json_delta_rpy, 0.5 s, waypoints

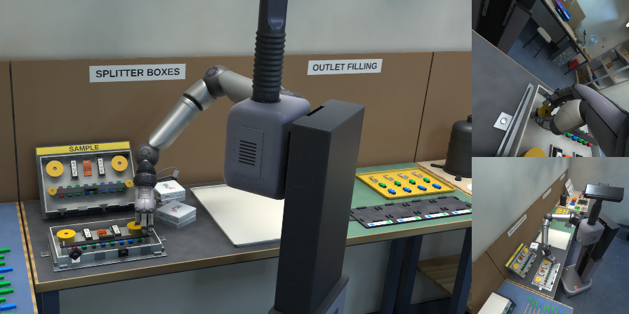R 374 -8 53, 0 0 -100, -52 86 0, 18, tips 13 24 104, 20 55 105, 5 54 105, -8 34 54. Base. Camera -512 1246 857, 42 -83 -36, -88 -47 6

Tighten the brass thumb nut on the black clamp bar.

{"arm": {"position": {"x": -2.1, "y": 1.2, "z": 0.3}, "rotation": {"roll": -0.3, "pitch": 0.1, "yaw": -48.6}, "grip": 0.04, "thumb": {"thumb_x": 0.7, "thumb_y": 12.5, "thumb_z": -3.5}, "index": {"index_x": -1.0, "index_y": -7.8, "index_z": -2.0}, "middle": {"middle_x": 0.0, "middle_y": -6.9, "middle_z": -2.6}, "ring": {"ring_x": 0.0, "ring_y": 0.0, "ring_z": -2.8}}, "base": {"forward": 0.0, "left": 0.1, "turn_left": 0.0}}
